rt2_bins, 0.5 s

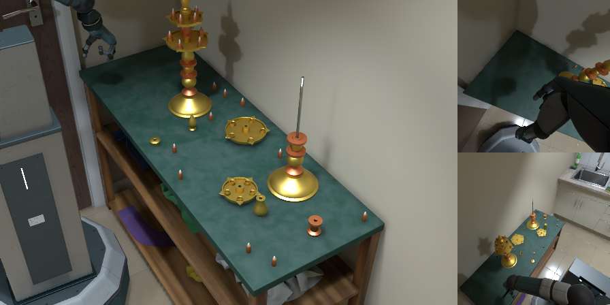R 205 -356 162, 20 37 -91, -13 -91 -40, 46, tips 15 5 125, 15 89 125, 6 43 74. Base. Camera -1581 87 1253, 67 -36 -65, -47 -88 0

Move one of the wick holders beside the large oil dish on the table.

0 127 128 128 128 128 128 133 128 128 128 128 128 128 128 128 128 128 128 74
